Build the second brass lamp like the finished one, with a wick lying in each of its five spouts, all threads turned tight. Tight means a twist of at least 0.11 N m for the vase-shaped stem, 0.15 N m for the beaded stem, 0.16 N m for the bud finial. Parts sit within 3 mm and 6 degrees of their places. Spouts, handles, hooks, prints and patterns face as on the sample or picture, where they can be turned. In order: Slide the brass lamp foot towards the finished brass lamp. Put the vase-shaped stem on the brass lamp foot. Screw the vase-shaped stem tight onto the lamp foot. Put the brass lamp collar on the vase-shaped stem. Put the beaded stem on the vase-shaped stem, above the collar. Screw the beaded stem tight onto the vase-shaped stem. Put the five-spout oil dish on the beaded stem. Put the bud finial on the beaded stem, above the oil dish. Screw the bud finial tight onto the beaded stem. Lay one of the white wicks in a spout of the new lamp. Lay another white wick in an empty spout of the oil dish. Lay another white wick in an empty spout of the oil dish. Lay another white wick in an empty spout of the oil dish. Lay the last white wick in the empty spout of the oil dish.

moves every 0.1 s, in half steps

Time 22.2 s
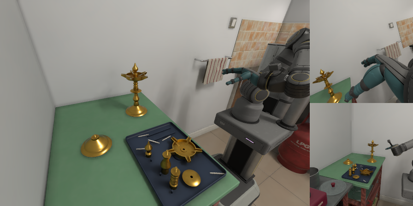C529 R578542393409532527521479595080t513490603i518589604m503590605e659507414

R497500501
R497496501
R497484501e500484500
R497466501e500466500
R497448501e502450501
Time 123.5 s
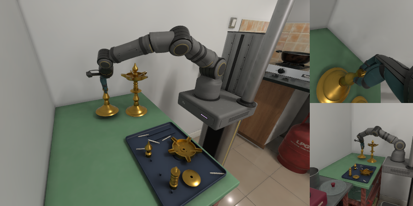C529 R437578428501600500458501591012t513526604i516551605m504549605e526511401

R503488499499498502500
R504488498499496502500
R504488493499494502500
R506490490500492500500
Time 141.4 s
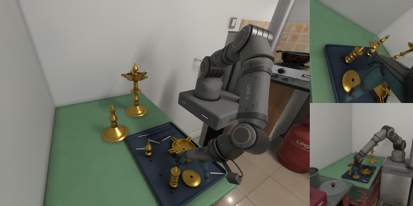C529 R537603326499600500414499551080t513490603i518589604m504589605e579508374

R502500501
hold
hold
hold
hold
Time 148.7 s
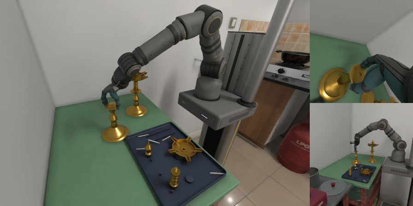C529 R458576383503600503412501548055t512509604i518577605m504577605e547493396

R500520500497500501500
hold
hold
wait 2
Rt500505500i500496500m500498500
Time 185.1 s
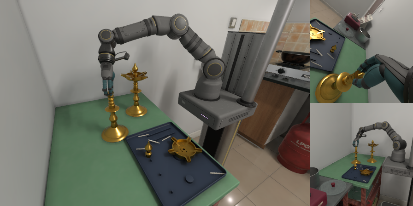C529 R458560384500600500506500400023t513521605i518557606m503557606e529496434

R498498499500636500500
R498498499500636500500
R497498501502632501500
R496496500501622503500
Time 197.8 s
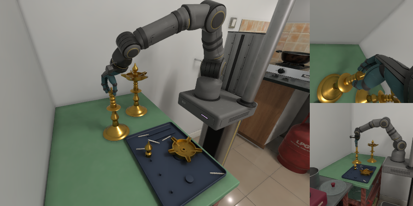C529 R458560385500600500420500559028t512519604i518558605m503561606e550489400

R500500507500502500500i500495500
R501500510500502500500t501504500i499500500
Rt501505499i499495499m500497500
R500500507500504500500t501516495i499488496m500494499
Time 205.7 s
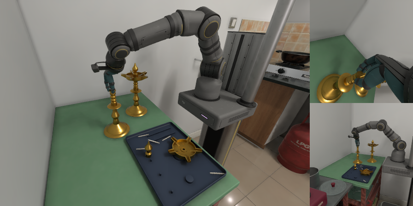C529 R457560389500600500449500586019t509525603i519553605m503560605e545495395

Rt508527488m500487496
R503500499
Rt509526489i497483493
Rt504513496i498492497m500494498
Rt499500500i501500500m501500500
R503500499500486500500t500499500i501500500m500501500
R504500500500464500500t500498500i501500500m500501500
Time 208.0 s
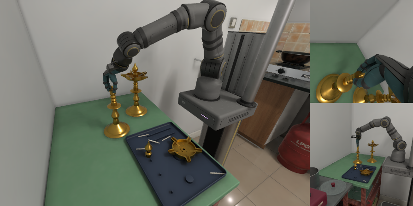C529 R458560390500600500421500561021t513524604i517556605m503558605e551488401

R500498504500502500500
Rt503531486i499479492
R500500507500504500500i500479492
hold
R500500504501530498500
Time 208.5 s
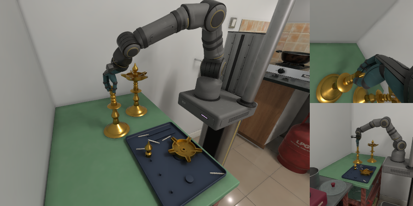C529 R458560390500600500422500562020t513524604i519556605m503558605e551488401

R497500505501568498500
R496500502500578500500
R498500503500556500500
hold
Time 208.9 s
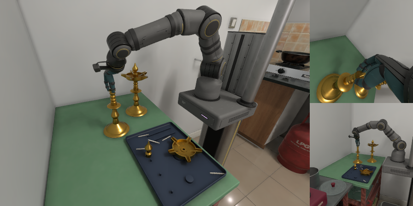C529 R457560390500600500448500585019t508525604i520554605m503560605e546495395

Rt509530486i497481492m501488496
hold
Rt510529487
Rt505515496i498491498m500494499
R503500502500500500500t499500500i499500500m499500500
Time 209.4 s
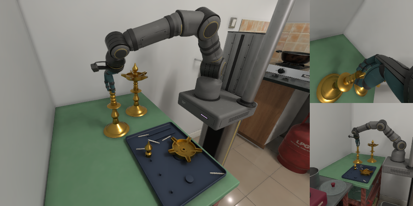C529 R457560390500600500450500587020t508525604i521555605m504560605e545496395

R503500502500486500500t499499500i500501500m499501500
R503500502500464500500t500499500i500501500m499501500
R503498502500444500500t500498500i500501500m500502500
R503498502500434500500t500497500i500502500m500503500
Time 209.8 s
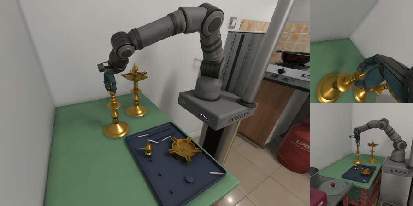C529 R458560391500600500433500574025t508522604i521558606m503563605e548492397

R503498502500446500500t499497499i500503499
R502500501500466500500m500500499
Rt500499500m500498500
Rm500497500
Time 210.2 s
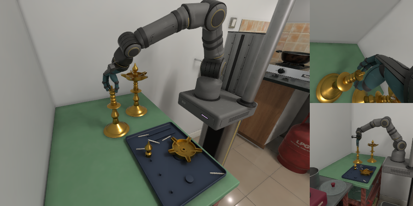C529 R458560391500600500419500559029t508520603i521560605m503563605e551488402

Ri500499500m500497500
Rt505499501i498501501m500500501
Rt505504501i497497501m500495500
R498498503498502499500
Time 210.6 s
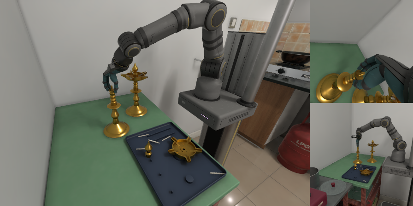C529 R458560391500600500420500559028t511520604i519560605m503561606e551488402

R496498502t502505500i498495500m500497500
R496500502500504500500t501505500i499500500m500501500
R496500502t501508498i499494499m500497499
R498500503t502520493i499486496m500492497
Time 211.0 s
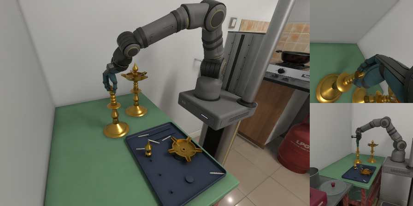C529 R458560391500600500421500561023t512523605i518558606m503559605e551488401

R498500503500502500500t504531486i499479492m500488495
Rt504532486i499479492m500488496
R498498503500504500500t504532485i499479492m501488496
hold
hold
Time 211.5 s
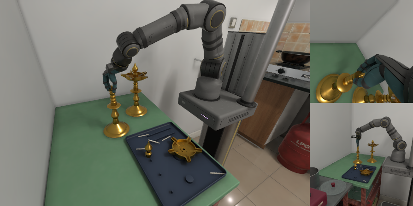C529 R457560391500600500421500562020t512524604i517556605m503558605e550489401

R500500504500504500500
R498500503500528500500
R498500503498566499500
R496500502500576500500
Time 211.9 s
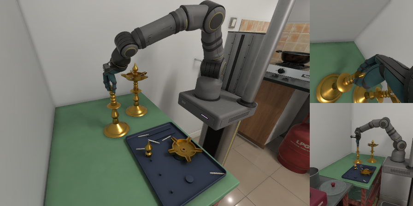C529 R457560391500600500426500568020t512524604i517556605m504558605e549491399

R499500502501556498500
hold
Rm500485494
hold
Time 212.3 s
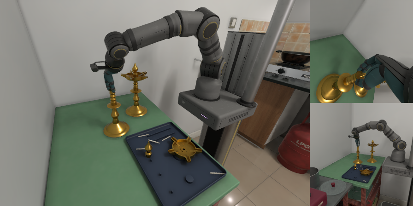C529 R457560391500600500450500586020t506525604i518555605m504560606e545496395

Rt512531486
Rt508521493i499487496m500490497
Rt502505499i500497499m500497499
Rt500499500i500501500m500501500
R503498499498498499500t500499500i500501500m500501500
Rt500498500i499501500m500501500
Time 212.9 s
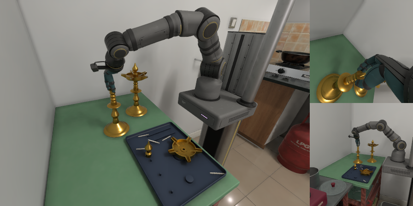C529 R457560391500600500450500586024t506523604i519558605m504562606e545496395

R502496501t500498500i499502500m500501500
R502488501500498500500t502491500i499506500m500506500
R502470501t504490500i499509499m500508499
R506450499t505492500i500509499m499506499
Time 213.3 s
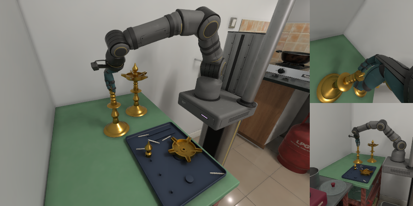C529 R457558391500600500449500586036t508516604i518563605m504568606e545495395

R519438496500504500500i500503500m499501500
R540444490500510500500t503499500i500499500m500497500
R574474481500516500500m500496500
R598508473500520500500t501500501
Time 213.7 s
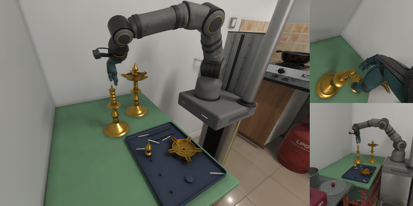C529 R463549389500600500452500588041t512513604i518566605m504568605e550491397

R614538471500524500500
R614552471500526500500m500499500
R611562471500528500500
R608566472499530497500
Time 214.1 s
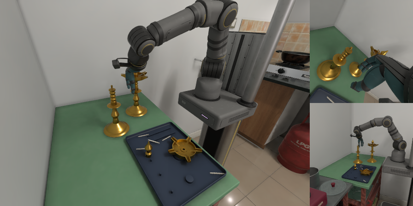C529 R482557384499600500466500594040t512513605i518566605m503566605e559487397

R608568472499530497500
R605570472499528497500
R605572472501526498500
R603574473498524499500
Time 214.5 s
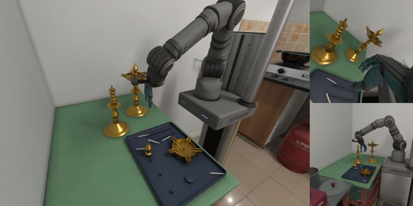C529 R501569379500600500482500598040t512513605i518566605m503566605e564487395

R602574475489522498500
R600576476479516496500
R597576481467510496500
R595578482458504495500
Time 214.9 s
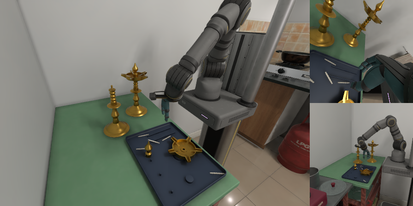C529 R516580375500600493492507599040t512513605i518566605m503566605e569486396

R589580483456502495500
R582580483457500496500
R564572489466500497500
R543558492475500498500
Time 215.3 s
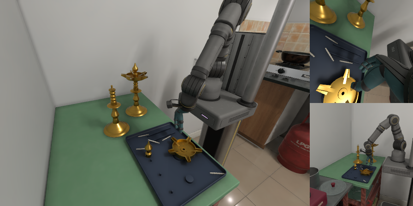C529 R532596371502594467493533594040t512513605i518566605m503566605e571483400

R524534496
R508514498494500498500
hold
hold
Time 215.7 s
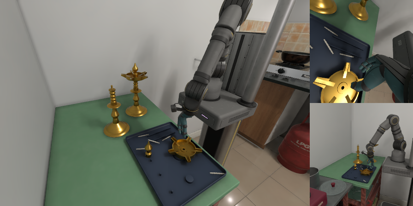C529 R536600370503592461493539592040t512513605i518566605m503566605e571484399

hold
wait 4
R496516502t501504500i500497501m500496500
R496532502t501510500i500491501m500491500
R496544502t501504499i500498500m500499500
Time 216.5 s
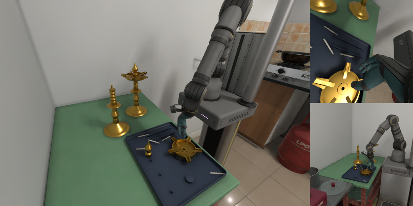C529 R535602370503592461494539592033t513516605i517563606m504562605e570485397

R496544502t501518495i500489497m500494498
R498538503t500503500i500495500m500496500
R498534503
R499522502t499497502m500497501
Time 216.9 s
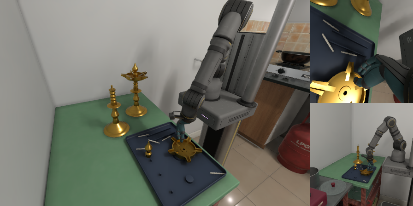C529 R535609370503592461493539592019t513524604i517555605m504557605e569489392

Rt501513496i500491497m500496498
Rt500501500i501500500m500499500
Ri500502500
hold
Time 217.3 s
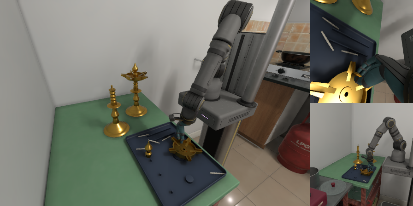C529 R535611370503592461493539592011t513529603i518552605m504554605e568490390

hold
hold
Rt500504500i500497500m500496500
hold
Rt500505500i500497500m500495500
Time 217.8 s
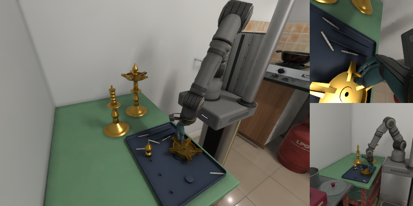C529 R535611370503592461493539592011t513528604i518551605m504551605e568490391

Rt500504500i500496500m500495500
Rt500504500m500495500
Rt500504500i500496500m500495500
Rt500504500i500496500m500500499
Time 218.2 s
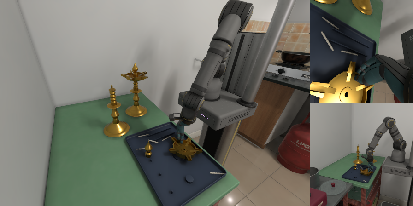C529 R535611370503592461493539592003t513531605i518547605m503547606e568490391

Rt500505500i500496500m500501499
Rt500505500i500496501
Rt500504498i500498499m500497500
Rt501507496i500495497m500496499
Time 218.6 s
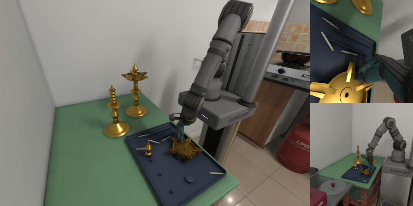C529 R535611370503592461493539592001t513533605i518546606m503547605e568489391

Rt501511495i499493496m500495499
Ri499494497
Rm500497499
R499498502i500495498
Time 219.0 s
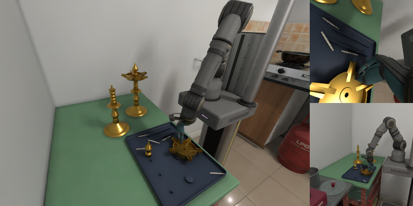C529 R535611370503592461493539592000t513533604i517545605m503546605e568489391

R499492502
R500486500
R498480499
R498474499
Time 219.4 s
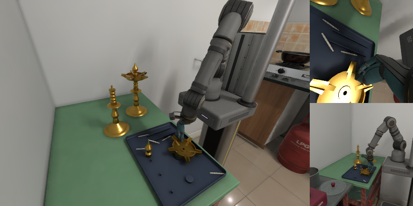C529 R535608370503592461493539592000t513533604i518546605m503546605e569489392

R499466502
R499462502498500499500
R498472503
hold
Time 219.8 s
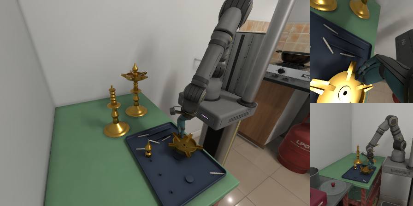C529 R535603370503592461493539592000t513533604i518546605m503546605e570485396

hold
hold
R481482507
R464462515498502499500
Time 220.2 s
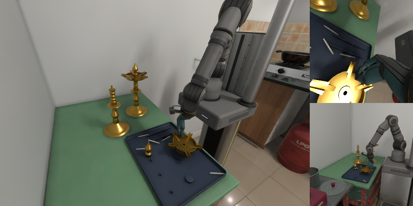C529 R534602371503592461494539592000t513533604i518546605m503546605e570485397

R441440526499504497500
R426426534499506497500
R415418536499508497500
R411416538498508496500
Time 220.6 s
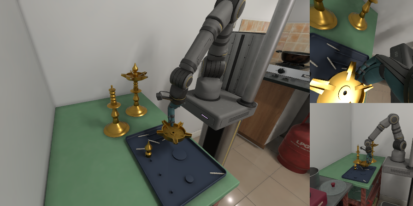C529 R524591375503592461497540592000t513533604i518546605m503546605e568481404

R410416540498508496500
R410416540498508496500
R411416538499508497500
R411416538499510497500
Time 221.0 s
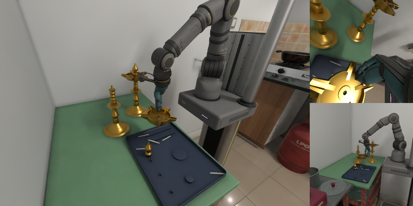C529 R507575382503591459503540591000t513533604i518546605m503546605e565480410

R411418538498510496500
R410418540498510496500
R410420540498508496500
R408420541499508497500t501510497m501496498
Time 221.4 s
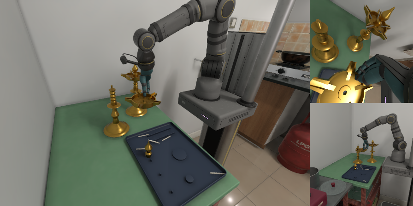C529 R494563388503591459508541591000t513533604i518546605m503546605e561481410

R408424541498506499500
R410430540497506498500
R424450534497506498500
R440472528
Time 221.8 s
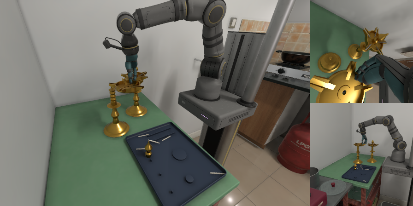C529 R479551395503590457513542590000t513533605i518546605m504545605e552485407

R463490517
hold
R493498503
hold
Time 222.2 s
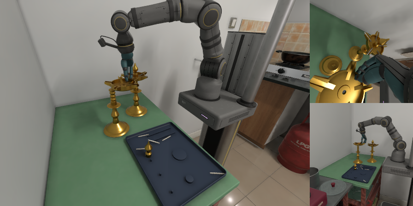C529 R474550397503590457513542590000t513533605i518546605m504545605e549487406

hold
hold
hold
hold
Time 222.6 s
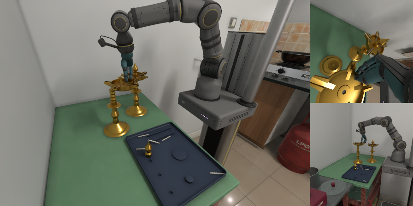C529 R474550397503590457513542590000t513533605i518546605m504545605e548487406

hold
R485498509
R469498518499498502500
R451500528499496502500
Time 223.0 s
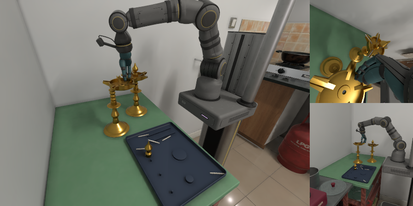C529 R471550398503590457513542590000t513533605i518546605m504545605e547488406

R445500531500494504500
R445500531
R448502529500496504500
R460504522
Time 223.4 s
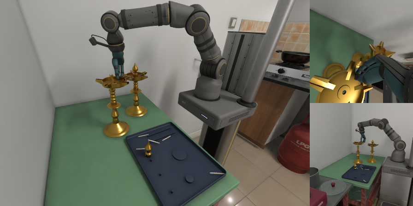C529 R462551403502590457510542590000t513533605i518546605m504545605e540492406

R470504517498498503500
hold
hold
hold
